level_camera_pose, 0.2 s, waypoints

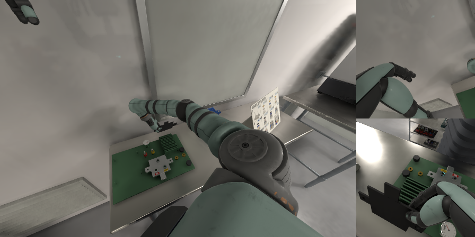R -117 542 532, 27 78 56, 37 45 -81, 0, tips 13 34 104, 18 45 105, 4 47 105. L -255 4 268, 0 100 0, 72 0 -70, 81, tips 13 10 103, 18 -89 104, 3 -90 105. Base. Head -46 41. Camera 692, 0 66 75, 100 0 0
R471635383527578556537545419000t500500500i500500500m500500500 L436501317500600500572500430081t500500500i500500500m500500500 B500500500 E500500

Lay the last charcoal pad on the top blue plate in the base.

R479633384534564569533561428000t501511495i499493497m500496498
